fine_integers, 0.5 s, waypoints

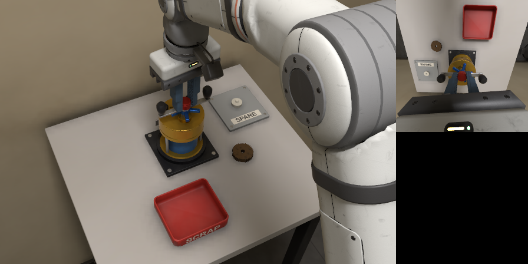R 614 -29 152, 0 0 -100, -13 99 0, 21. Camera 92 220 763, 56 -30 -77, -44 -90 3
61415,-2949,15230,-2016,31339,-17,2069

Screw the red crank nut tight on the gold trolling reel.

61533,-2953,15228,-2148,31332,-17,3169
